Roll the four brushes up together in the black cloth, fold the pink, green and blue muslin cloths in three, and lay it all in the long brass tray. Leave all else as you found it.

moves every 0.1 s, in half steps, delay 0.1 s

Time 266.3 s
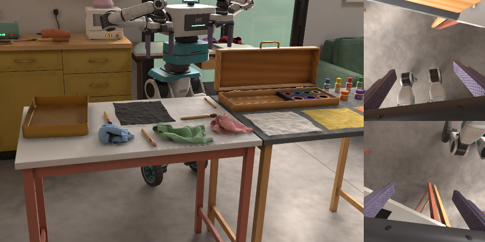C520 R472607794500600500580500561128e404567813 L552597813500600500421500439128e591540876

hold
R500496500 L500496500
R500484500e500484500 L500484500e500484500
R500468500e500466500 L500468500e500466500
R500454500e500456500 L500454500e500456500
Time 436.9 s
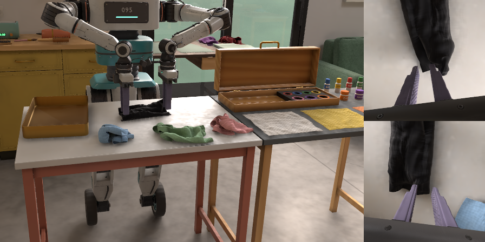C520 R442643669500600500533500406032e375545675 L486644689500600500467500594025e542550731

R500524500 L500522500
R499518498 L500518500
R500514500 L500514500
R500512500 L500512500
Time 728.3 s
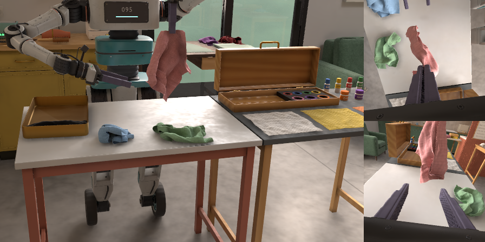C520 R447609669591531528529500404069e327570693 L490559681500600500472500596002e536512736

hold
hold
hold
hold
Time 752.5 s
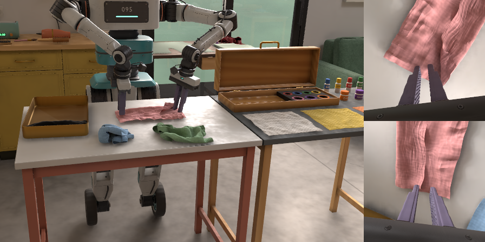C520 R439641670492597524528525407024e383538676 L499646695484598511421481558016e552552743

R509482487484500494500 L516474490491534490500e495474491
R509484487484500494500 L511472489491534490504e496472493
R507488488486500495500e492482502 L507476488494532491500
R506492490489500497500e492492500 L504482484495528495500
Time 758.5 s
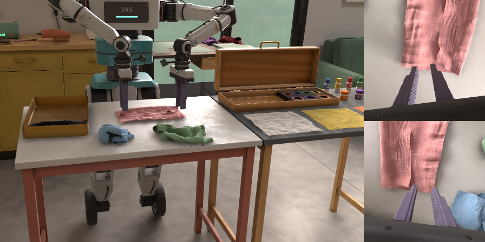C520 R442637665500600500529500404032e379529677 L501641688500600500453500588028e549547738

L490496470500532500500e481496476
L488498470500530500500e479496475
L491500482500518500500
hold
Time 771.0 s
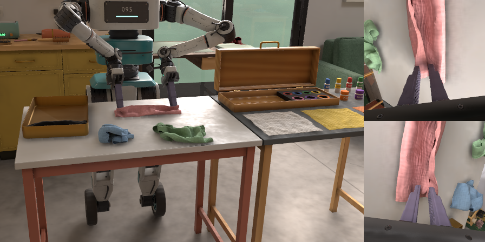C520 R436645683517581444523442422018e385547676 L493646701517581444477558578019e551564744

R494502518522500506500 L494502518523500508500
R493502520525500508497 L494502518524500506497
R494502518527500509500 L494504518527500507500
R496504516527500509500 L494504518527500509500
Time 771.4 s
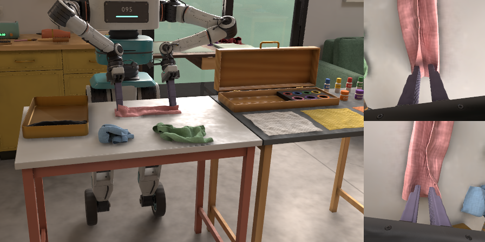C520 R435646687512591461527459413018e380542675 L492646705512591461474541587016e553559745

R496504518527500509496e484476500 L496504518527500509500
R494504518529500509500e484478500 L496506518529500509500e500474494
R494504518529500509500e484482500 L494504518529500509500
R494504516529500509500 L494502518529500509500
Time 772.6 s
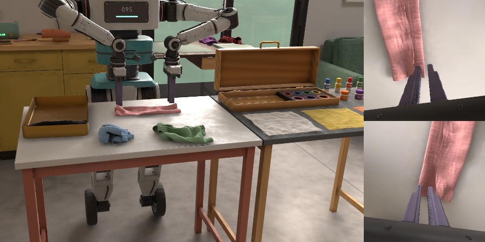C520 R432640695500600499529499404014e372534676 L490640712500600500471500596016e554549745

R502458493502500499500 L502458493
R502458491e489472507 L504458493
R502474493 L502472493
R501492498
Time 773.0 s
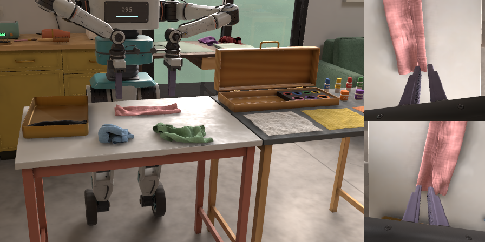C520 R433633694500600500529500404014e369529677 L490633711500600500471500596016e554545746

R500500500
hold
R500500500500500500506 L503500497500500500503
R503498495 L517490479
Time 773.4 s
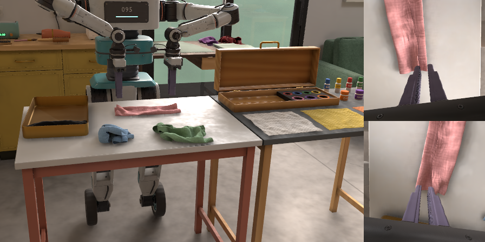C520 R433633694500600500529500404014e369529677 L491633710500600500471500596016e554545746

R506498492500500500511 L530480459500500500504e501480504
R510498491 L537476451e501480504
R513500493500500500505 L537476451
R514500492 L537478453
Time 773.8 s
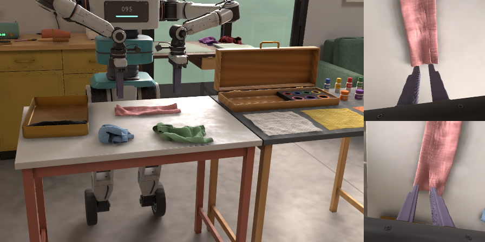C520 R435632692500600500529500404030e370529677 L498628701500600500471500596020e555542747

R517500493 L535480451499500498503
R524502496 L535482451
R534502497498500501505 L533484452500500500500
R548506502 L533490454
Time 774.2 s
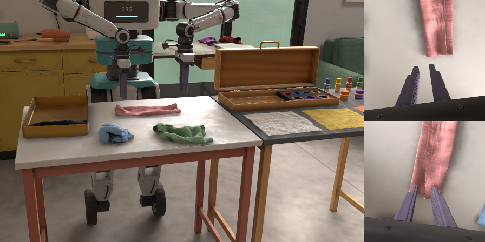C520 R442633691500600499529500404035e375530677 L506624689500600500471500596023e554541745

R559510505500500500503 L533494454
R564514506 L531494452493500498500
R566514507499500498503 L531496452488500495504e497494497
R562516508 L531496454486500495500e501494502
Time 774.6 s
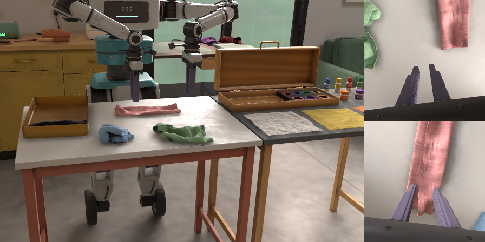C520 R454636692500600500529500404041e388534678 L513623680501600497471504596023e553541743

R555516506500500500503 L529496455486500495500e500500500
R541518506 L529498455486500495500
R528520503499500498500 L527500455486500495506
R513524501 L527498455484500496500
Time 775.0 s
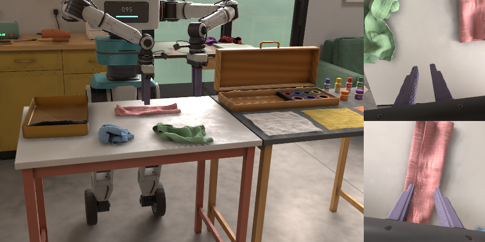C520 R463640693500600500529500404044e398539680 L519622670504599487472514595029e552542743

R504528501 L527498455484500496500
R500530500 L526498456486500495500
R499528498 L526498456486500495500e497500495
R500526500 L524498456486500495500e497500495
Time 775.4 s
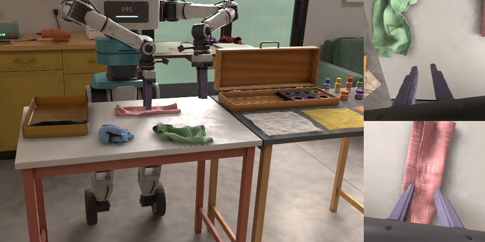C520 R464646693500600500529500404044e399543680 L525622660507597476472525593029e552542742

R500522500 L522498459487500497500e497500495
R500516500 L514500476
R500512500 L504500493498500499500
hold
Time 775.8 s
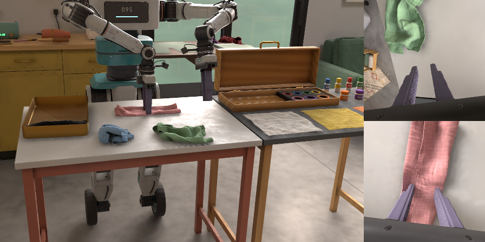C520 R464650693500600500529500404044e400545680 L528622654509595471473531591029e551542742

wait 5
R500502500500500500493
hold
hold
R500502500500500500504
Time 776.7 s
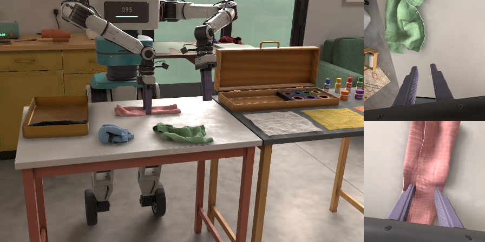C520 R464650693500600499529499404038e400545680 L528622654509595471473531591029e551542742

hold
hold
R500502500500500500495
hold
R500502500500500500494
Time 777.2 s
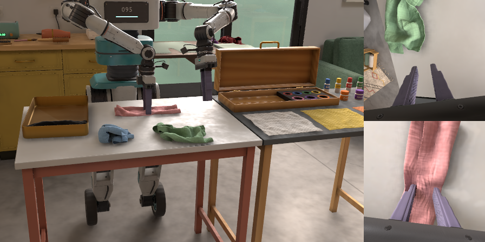C520 R464650693500600499529499404038e400545680 L528622654509595471473531591029e551542742

hold
hold
hold
R499502502502500499494
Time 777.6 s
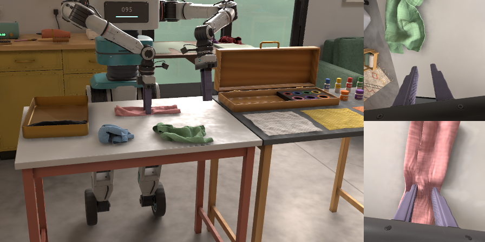C520 R464650693500600499529499404033e400545680 L528622654509595471473531591029e551542742

hold
hold
hold
R500502500501500502494
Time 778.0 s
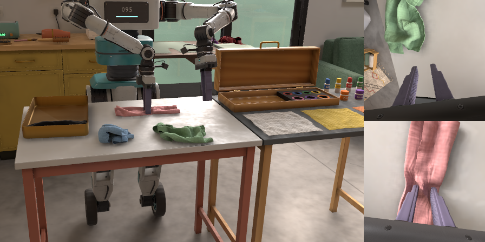C520 R464650693501600500529500404021e399545680 L528622654509595471473531591029e551542742

hold
hold
hold
R500502500500500500494
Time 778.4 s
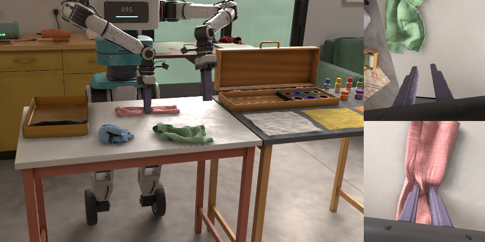C520 R464650693500600500529500404016e400545680 L528622654509595471473531591029e551542742

hold
hold
hold
R501502502500500500494
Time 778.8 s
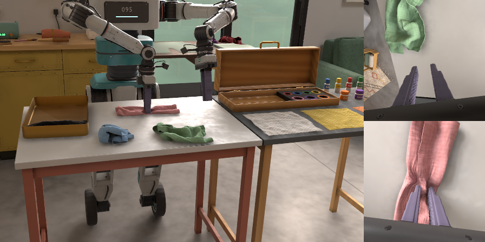C520 R464650693500600500529500404013e400545680 L528622654509595471473531591029e551542742

hold
hold
hold
R498502501500500500495
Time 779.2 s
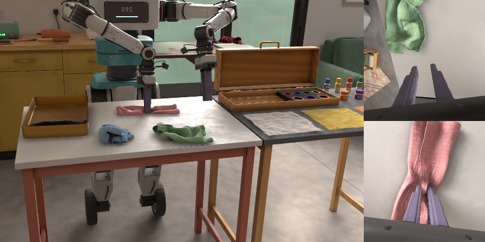C520 R464650693500600499529499404012e400545680 L528622654509595471473531591029e551542742

hold
hold
hold
R500504500500500500495
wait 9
R498496501
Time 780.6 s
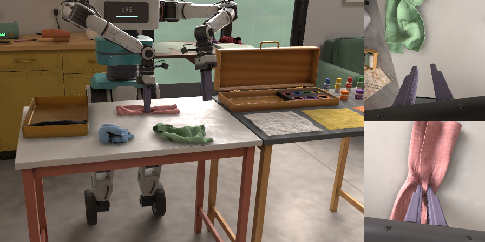C520 R464650693501600499529499404010e400545680 L528622654509595471473531591029e551542742

R498488501
R500482500
R502478499
R500476500
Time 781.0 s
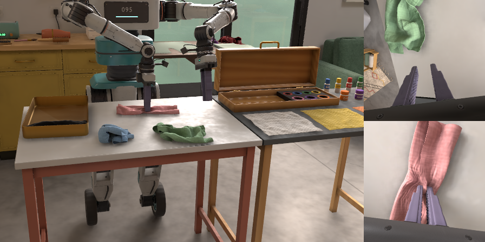C520 R464645693501600499529499404009e399543680 L528622654509595471473531591029e551542742

R499474498
R498468499502496501500e494478500
R496462499502494501500e492472500
R493454498500492500500
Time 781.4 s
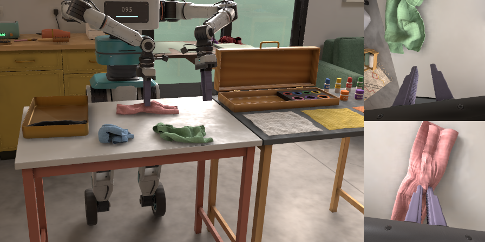C520 R463639693500600500531500405009e397538680 L528622654509595471473531591029e551542742

R491448496500492500500
R488444495500492500500
R486444495500494500500
R488450495501494502500
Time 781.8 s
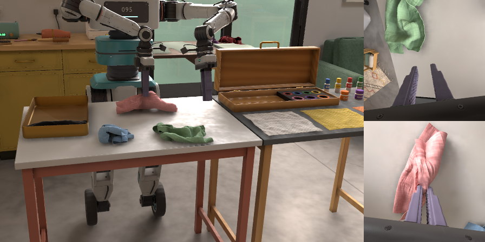C520 R461627692501600499536499407009e392531679 L528622654509595471473531591029e551542742

R488456495501492502500
R491468496500492500500
R495480497500494500500
R498490499501496502500
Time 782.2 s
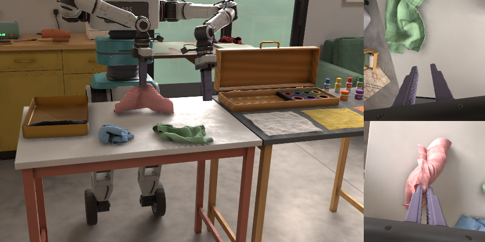C520 R459619691500600500541499409009e389527680 L528622654509595471473531591029e551542742

hold
hold
hold
hold
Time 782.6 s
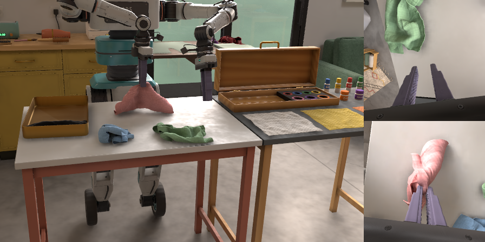C520 R459619691500600500542500409009e389527680 L528622654509595471473531591029e551542742

hold
hold
hold
hold
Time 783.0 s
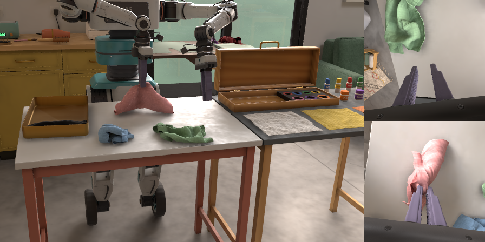C520 R459619691500600500542500409009e389527680 L528622654509595471473531591029e551542742

hold
hold
hold
hold
hold
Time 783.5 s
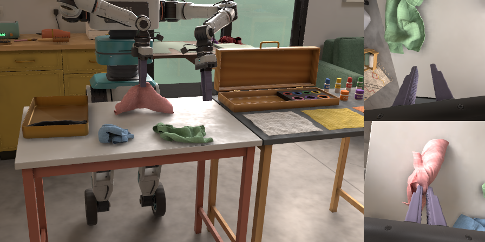C520 R459619691500600500542500409009e389527680 L528622654509595471473531591029e551542742

hold
R499482498 L495492505500502508500
R501462498 L491484513502502516500
R501450498 L488480518503502520500
R498444494 L486478518503502520500
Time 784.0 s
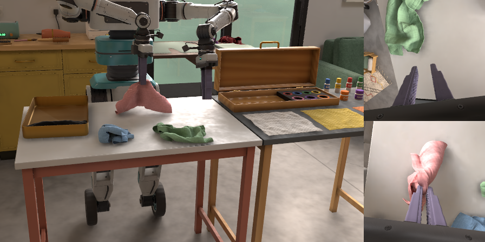C520 R459614691500600500542500409009e388524680 L526619656501596472471528592029e554543745

R500440494 L484476519503504520500
R500436494 L483472521503504520500
R500434494500500500500e490466511 L483472523503502520500
R501432496 L481472524505502519500
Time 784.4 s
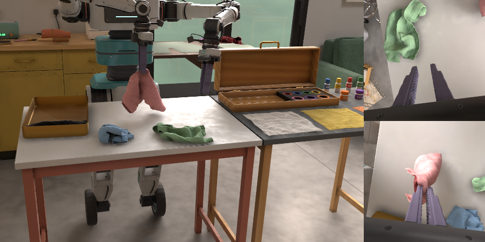C520 R459600690500600500542500409009e385518682 L523614661486596474470521593029e556543750

R500430494 L481472524505504519500
R500428494 L481472524503504520500
R500430494 L482470525503502520500
R501430496 L481470524503502520500
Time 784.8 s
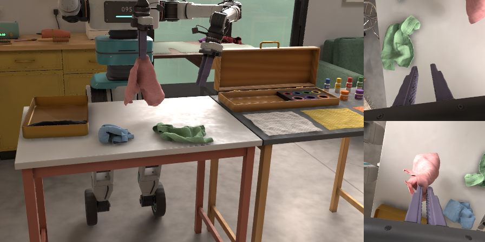C520 R459584688500600500542500409009e384512685 L519607666472593477469514594029e559543754

R499432496 L483472523503502520500
R498436494 L483474521505504519500
R500440494 L485476521505504519500
R501446496 L486476518503504520500
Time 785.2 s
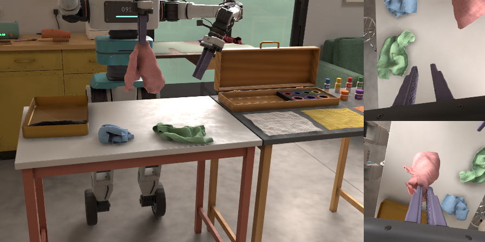C520 R459569687500600500542500409009e384507687 L515601671458589481470506595029e560544758

R501450496e504478515 L488478516503502520500
R501458498e504480515 L490484515503502518500
R499476498 L492490508501502512500
hold
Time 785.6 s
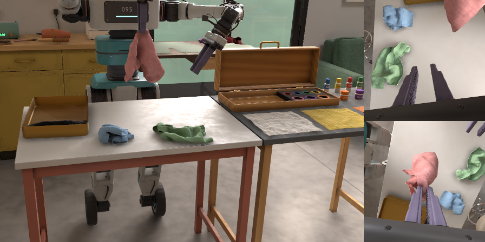C520 R459559687500600500542500409009e385503690 L513597675445582483471500596029e561545760

hold
R500500500
hold
hold
